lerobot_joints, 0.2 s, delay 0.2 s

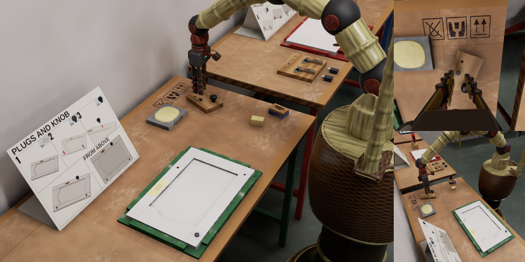R joints 8 47 23 60 0 51 -10, 756 -107 84, -2 0 -100, 4 -100 0, 29. Torso joints 235. Base. Camera -229 1390 1189, 45 -67 -60, -83 -55 -1
{"j1.pos": 8.3, "j2.pos": 46.6, "j3.pos": 23.1, "j4.pos": 60.0, "j5.pos": -0.4, "j6.pos": 50.8, "j7.pos": -10.1, "grip.pos": 22, "t1.pos": 235.3, "forward.pos": 0.0, "left.pos": 0.0, "turn_left.pos": 0.0}

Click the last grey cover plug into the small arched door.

{"j1.pos": 8.2, "j2.pos": 46.4, "j3.pos": 23.2, "j4.pos": 60.1, "j5.pos": -0.6, "j6.pos": 50.6, "j7.pos": -9.8, "grip.pos": 22, "t1.pos": 235.3, "forward.pos": 0.0, "left.pos": 0.0, "turn_left.pos": 0.0}
